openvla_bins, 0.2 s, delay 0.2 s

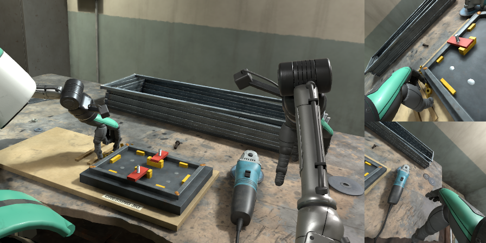R 205 87 655, -8 93 36, 55 -26 79, 96, tips 15 -12 123, 21 106 124, 4 106 125, -13 107 122, -28 104 102. L -223 91 1023, -7 94 34, -60 23 -77, 23, tips 15 -21 125, 16 -75 126, 6 -43 74, -10 -40 66, -22 -39 60. Base. Camera 500, 7 -93 -35

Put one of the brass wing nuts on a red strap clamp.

128 128 128 128 128 128 255 128 128 128 128 128 128 128 128 128 128 128 128 128 128 128 128 128 128 128 128 128 31 128 126 128 128 131 128 128 128 128 128 128 128 128 128 128 128 128 128
